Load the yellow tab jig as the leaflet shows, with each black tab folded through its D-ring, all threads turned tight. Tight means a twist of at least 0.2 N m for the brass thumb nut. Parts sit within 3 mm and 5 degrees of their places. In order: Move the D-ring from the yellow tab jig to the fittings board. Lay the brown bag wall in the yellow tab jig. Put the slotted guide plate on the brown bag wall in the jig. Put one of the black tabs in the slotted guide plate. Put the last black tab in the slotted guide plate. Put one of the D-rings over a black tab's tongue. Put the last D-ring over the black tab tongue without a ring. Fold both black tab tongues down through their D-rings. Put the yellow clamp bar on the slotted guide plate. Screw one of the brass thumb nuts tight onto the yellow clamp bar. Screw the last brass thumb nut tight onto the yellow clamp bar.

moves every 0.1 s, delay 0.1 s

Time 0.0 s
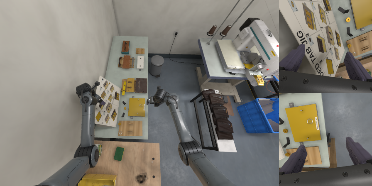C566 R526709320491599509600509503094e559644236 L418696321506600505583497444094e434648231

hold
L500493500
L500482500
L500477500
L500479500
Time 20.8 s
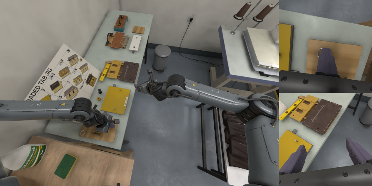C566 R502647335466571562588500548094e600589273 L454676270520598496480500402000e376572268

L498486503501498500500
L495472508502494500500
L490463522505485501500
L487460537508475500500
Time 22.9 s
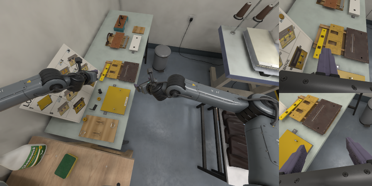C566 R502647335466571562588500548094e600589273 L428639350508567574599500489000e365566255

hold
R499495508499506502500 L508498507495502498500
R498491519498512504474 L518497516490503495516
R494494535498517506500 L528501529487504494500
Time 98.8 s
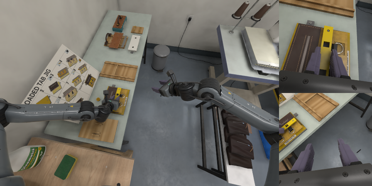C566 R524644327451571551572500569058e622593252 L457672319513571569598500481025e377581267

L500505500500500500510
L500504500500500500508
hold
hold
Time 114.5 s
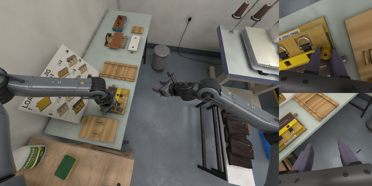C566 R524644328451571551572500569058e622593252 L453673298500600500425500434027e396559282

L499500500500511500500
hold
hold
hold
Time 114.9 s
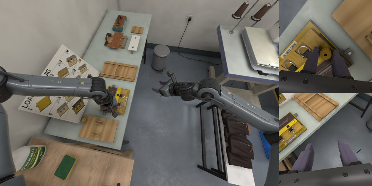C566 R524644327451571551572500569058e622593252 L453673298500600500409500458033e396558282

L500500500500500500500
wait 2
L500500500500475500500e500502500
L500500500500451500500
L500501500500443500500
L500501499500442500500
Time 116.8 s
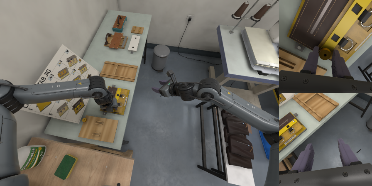C566 R524644327451571551572500569058e622593252 L453674298500600500595500532033e389574278

L500500500500442500500
L500500500500442500500e500500500
L500500500500442500500e502495502
L500500500500443500500
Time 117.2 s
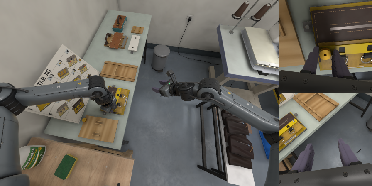C566 R524644327451571551572500569058e622593252 L453673298500600500535500594033e389576278

L500500500500442500500e499504499
L500500500500442500500e500495501
L500500500500442500500
L500500500500442499481e498504498
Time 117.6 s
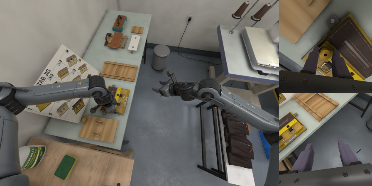C566 R524644327451571551572500569058e622593252 L453673298500600500449500586033e389576278

L500500500500443499500
L500500500499451500500
L500500500500491500500
L500500500500535500500e502494502
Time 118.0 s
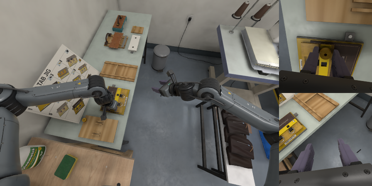C566 R524644327451571551572500569058e622593252 L453673298500600500402500520033e388578277

L500500500500554500500
L500500500500558500500
L500500500500558500500e502489503
L499500500500558500500
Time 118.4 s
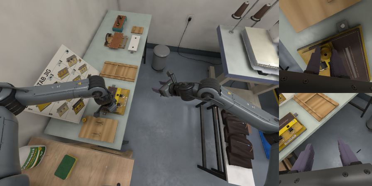C566 R524644327451571551572500569058e622593252 L453673298500600500437500578025e389576278

L499500500500558500500
L499500500501558500500
L499500501501558500500e504490503
L499500501501558501500
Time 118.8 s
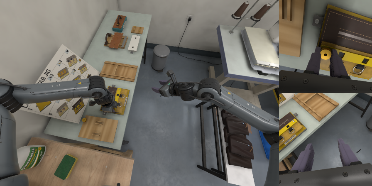C566 R524644327451571551572500569058e622593252 L453673298501600500520500598025e389572279

L499500501501558501500
L499500501501558500500e505489503
L500500501500558500500
L500500501501558500500
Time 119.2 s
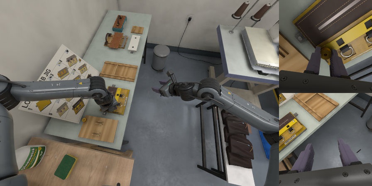C566 R524644327451571551572500569058e622593252 L453673298500600500589500545025e391567280

L500500501501558500500
L500500502500558500500e508488504
L500500501500558500500e506490503
L500500501501557500500e500499500
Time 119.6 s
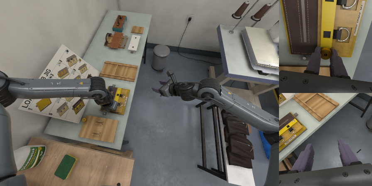C566 R524644327451571551572500569058e622593252 L453674298500600500591500459025e394563281

L501500501501557500500
L501500501501558500500e500501500
L501500501500558500500
L501500501500558500500e500502500
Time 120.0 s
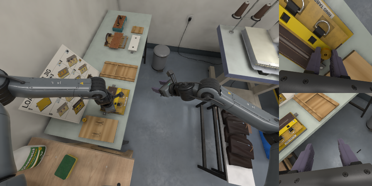C566 R524644327451570551572500569058e622593252 L453674298500600500527500404025e394562281

L501500501500558500500
L501500500500558500510
L501500500500558500508
L501500500500554500500
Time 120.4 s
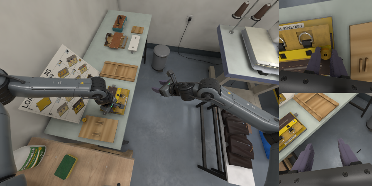C566 R524644327451571551572500569058e622593252 L453673298500600500442500419025e395561282

L501500500500534500500
hold
hold
L499500500500500500500
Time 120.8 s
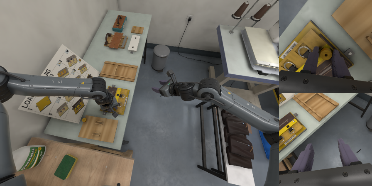C566 R524644327451571551572500569058e622593252 L453673298500600500409500458033e397558283

hold
hold
L500500500500475500500
L500500500500450500500
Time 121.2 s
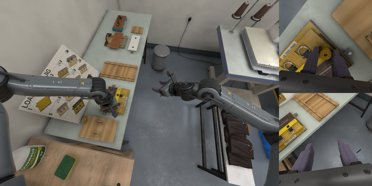C566 R524644327451571551572500569058e622593252 L453673298500600500409500459033e397558283

L500500500500443500500
L500500500500443499500
L500500500500442499500
L500500500500442500500
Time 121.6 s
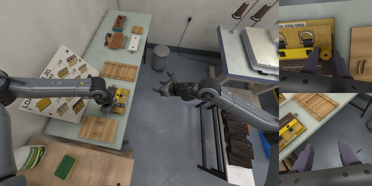C566 R524644327451571551572500569058e622593252 L453673298501600500468500405033e393564281

L500500500500442500500e498508499
L500500500500442500500
L500500500500442500500
L501500500500443500500
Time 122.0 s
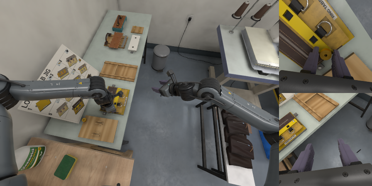C566 R524643327451571551572500569058e622593252 L453673298500600500554500416033e391568280

L500500500500443500500
L500500500500442500500e498508498
L500500500500442500500
L500500500500442500500
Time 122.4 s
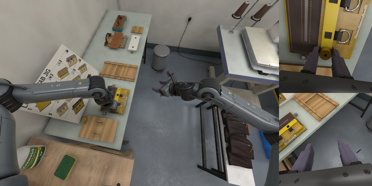C566 R524643327451571551572500569058e622593252 L453673298500600500599500488033e390573279

L500501500500442500500e498507498
L500500500500442500500
L500500500500442500500e499503499
L500500500500442500500e501497501
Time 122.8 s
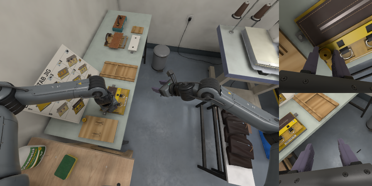C566 R524644327451571551572500569058e622593252 L453673298500600500572500570033e389576278

L500500500500442500500
L501500500500442499500e499502499
L500500499500443499500e501496501
L500500500500442500500
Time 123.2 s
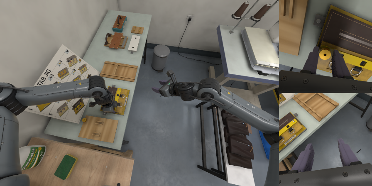C566 R524644327451571551572500569058e622593252 L453674298500600500491500600033e388577277

L500500501500442500500e499503499
L500500500499442500481e501497501
L500500500499442500500
L500500500500450500500e499503499
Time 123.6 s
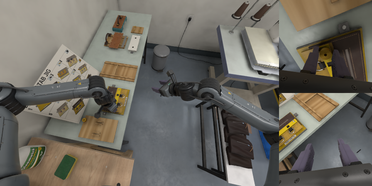C566 R524644327451571551572500569058e622593252 L453674298500600500417500556033e389576278

L500500500500491500500
L500500499500536500500
L500500500500555500500
L500500500500558500500e503491503
